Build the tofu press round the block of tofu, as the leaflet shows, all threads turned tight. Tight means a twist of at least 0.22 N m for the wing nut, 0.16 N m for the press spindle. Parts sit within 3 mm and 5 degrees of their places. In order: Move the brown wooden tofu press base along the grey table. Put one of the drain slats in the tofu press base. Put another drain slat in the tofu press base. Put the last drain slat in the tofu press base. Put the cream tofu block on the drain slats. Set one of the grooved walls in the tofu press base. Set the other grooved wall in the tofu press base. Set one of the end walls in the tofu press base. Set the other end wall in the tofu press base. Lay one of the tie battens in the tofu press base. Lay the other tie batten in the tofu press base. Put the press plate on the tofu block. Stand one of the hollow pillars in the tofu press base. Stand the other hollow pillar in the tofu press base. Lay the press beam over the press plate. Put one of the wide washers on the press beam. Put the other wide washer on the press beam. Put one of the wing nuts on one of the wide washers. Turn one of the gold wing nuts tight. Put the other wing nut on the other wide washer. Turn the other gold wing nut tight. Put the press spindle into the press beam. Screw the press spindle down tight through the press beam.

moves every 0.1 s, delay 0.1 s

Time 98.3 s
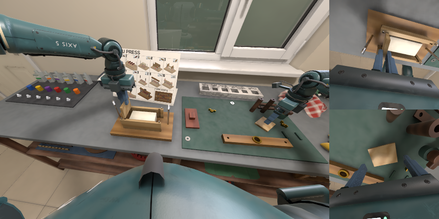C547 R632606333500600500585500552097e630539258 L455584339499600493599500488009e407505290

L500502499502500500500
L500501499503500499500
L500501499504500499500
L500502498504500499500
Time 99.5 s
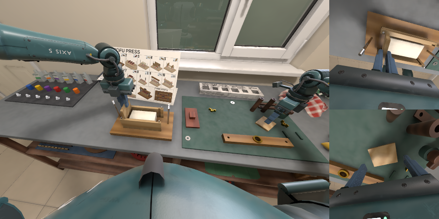C547 R632606333500600500585500552097e630537258 L455586338500600501599500488009e403507288

hold
L500508500
L500516500
L500521500
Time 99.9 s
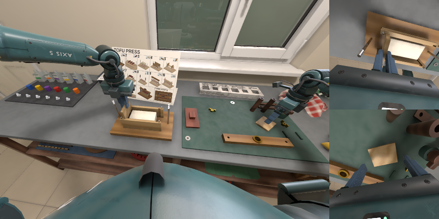C547 R632606333500600500585500552097e630537258 L455589338500600502599500488009e403508289

L500523500
L500519500501500500500
L500514500
L500509500
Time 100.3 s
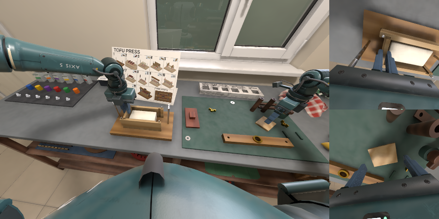C547 R632606333500600500585500552097e630537258 L455598338500600503599500488009e403512291

L500506500
L500503500
L500502500
hold
hold
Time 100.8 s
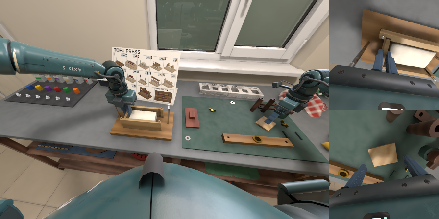C547 R632606333500600500585500552097e630537259 L455600338500600503599500488009e404513292

L500501500500500500510
L500500500500500500509
hold
hold
L500499500
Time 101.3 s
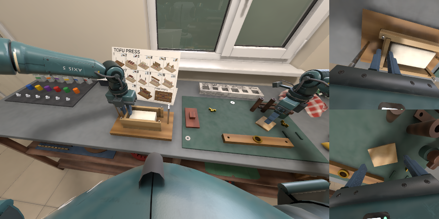C547 R632606333500600500585500552097e630537258 L455600338500600502599500488018e404513292

hold
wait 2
R499509500
R499518501500499500500
R499522501
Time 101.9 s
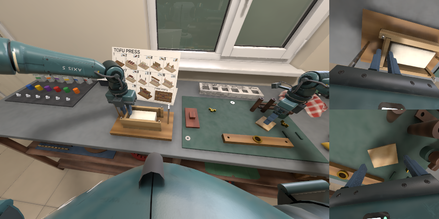C547 R632608333500600500585500552097e630537259 L455599338500600503599500488018e404513292

R499521501
R500518500
R500514500
R500507500
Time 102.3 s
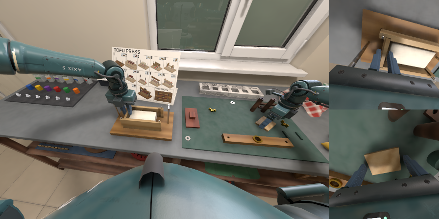C547 R632617333500600500585500553097e629539261 L455599338500600503599500488018e404513291

hold
hold
R500500500500500500460
R500500500500500500460
R500500500500500500460
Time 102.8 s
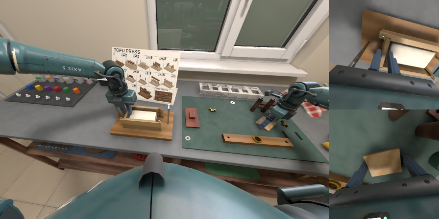C547 R632618333500600500585500553091e629539261 L455599338500600503599500488018e404513291

R500500500500500500460
R500500500500500500490
R500500500500500500490
R500500500500500500490
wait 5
R498490499 L500490500500499499500
R494479499500499501500 L502478499501499498514
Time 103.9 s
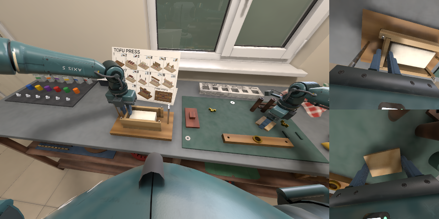C547 R632618333500600500585500553082e629539261 L455599338500600502599500488018e403512291

R481474498500496504500 L509465493501498492500
R467475497500492506500 L516457487500497485500
R454474496500489507500 L521451483500496480500e475491476
R443471495500487509500 L526447479499494475500e473494473
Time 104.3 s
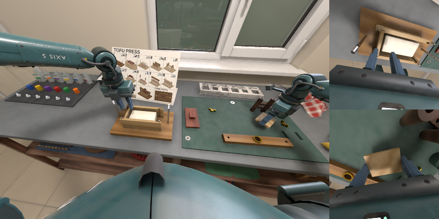C547 R623608332495600500581504558082e630538258 L459585335512599504599488491032e398509286

R440471494501487510500 L529445478499494473500
R438472493501487511500 L529445478498494472500
R439473494502486511500 L526451480498495475500
R438473495503486511500 L523459482498496478500
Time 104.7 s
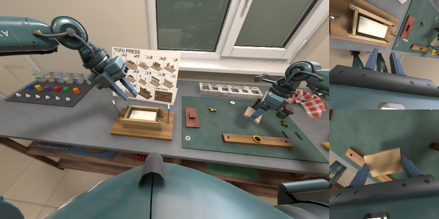C547 R598595330481598499567514573082e630537258 L471561325549587505587451499032e386508274

R437474494503486511500 L521474487498497483500
R437476494503487511500e494493515 L518489493498498489500
R437477494504487511500e492492519 L516502497
R437477494505487511500e491492520 L514509500500500498500
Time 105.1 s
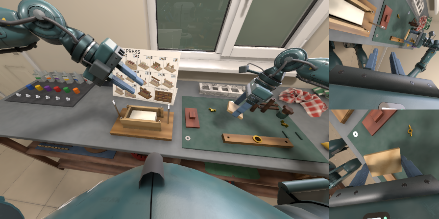C547 R570584327466594498547519586082e628535264 L480549319569572506572430505032e382511271

R437479494505487512500 L508508500
R435479494506487512500
R435481494506487512500
R437482494507488512500
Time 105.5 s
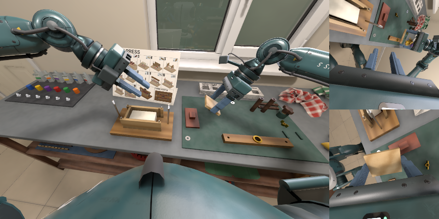C547 R538573324450586497523517596082e621531277 L484551319571571505570429505032e383512273

R436483495508488512500e477494530
R436484495508488511500
R439485495508490511500
R447487495507492510500
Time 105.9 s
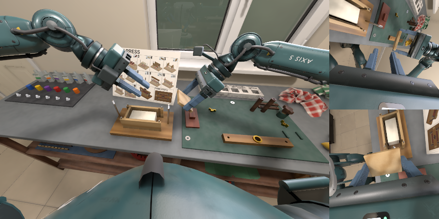C547 R513567322438578495504509599082e613529288 L484551319571571505570429505032e383512273

R461490497506494508500 L501500500
R474494499504496505500
R488497500502498503500
hold
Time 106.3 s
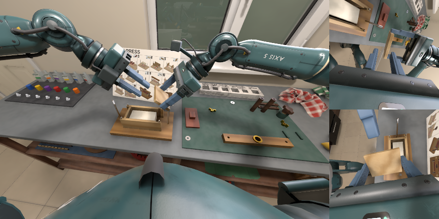C547 R495562320430571495493501600082e604530296 L484551319571571505570429505032e383512273

hold
hold
L507502502499501500500
L514505504499502500500
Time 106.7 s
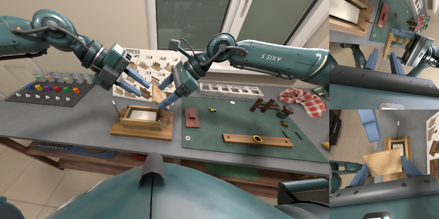C547 R494562320429570495493500600082e604530297 L484551319571571505570429505032e383512273

L516507505500502501500
L513507504
L511508501
L509508500
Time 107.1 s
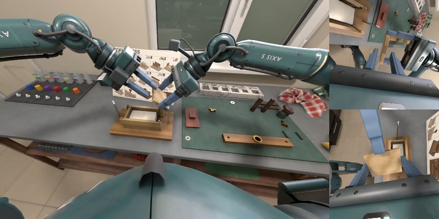C547 R494562320429570495493500600082e604530297 L491554321570571503571430504032e389511279

L504505500
L501502500
hold
L500500500500500500468
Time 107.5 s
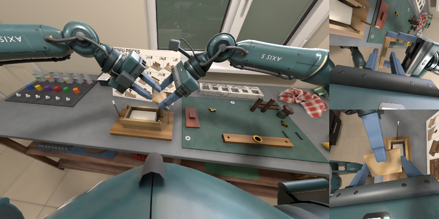C547 R494562320429570495493500600082e604530297 L493556321570571503571430504032e390511280

hold
hold
hold
hold
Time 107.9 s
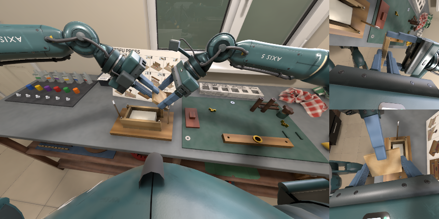C547 R494562320429570495493500600082e604530297 L492556321570571503571430504010e390511280

hold
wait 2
R500501500500500500515
hold
hold
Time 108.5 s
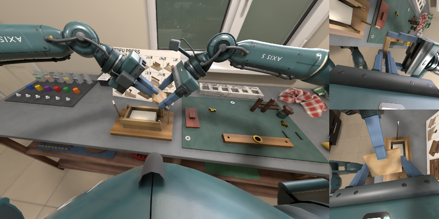C547 R494562320429570495493500600084e604530297 L493556321570571503571430504009e390511280

hold
hold
hold
R508492500 L500507505501502508500e513487506
R518484500500500499500 L500516511502503518500e528477513
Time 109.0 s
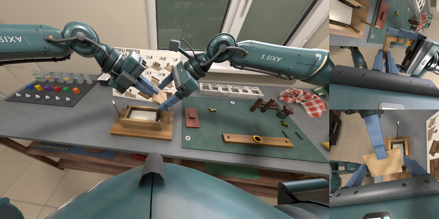C547 R494562320429570495493500600097e604530297 L493556321570571503571430504009e390511280

R530482500498502497500 L501524516502505528500
R540484499496504494500 L499531520502507535500
R553490496494508490500e524489472 L498533521502507537500
R563497493492512486500 L498532519501507535500
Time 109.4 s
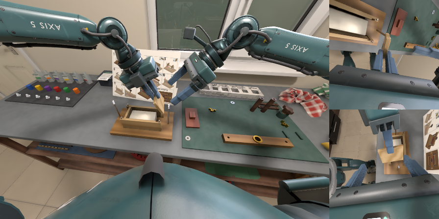C547 R506555320432574495496503600097e611528290 L493567327538593501593462495009e409501288

R567502492491514484500 L499528513501505524500
R568505493491514483500 L499522507501502511500
R568506493492515483500 L498512503500501504500
R569507493493516483500 L500504500
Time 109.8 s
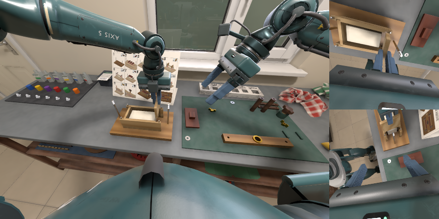C547 R539555316453588497522515597097e624527271 L492580333501600501599499488009e431501295

R569510493494516483500
R568512493495516483500
R568514493496516483500
R567515494497516484500
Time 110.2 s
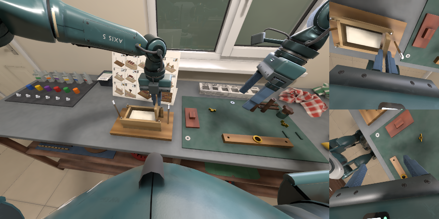C547 R570559313475597499548514587097e630532257 L492580333501600501599499488009e431501296

R562516494498516485500
R556515495499514486500
R542511496500510489500
R527507498500507493500
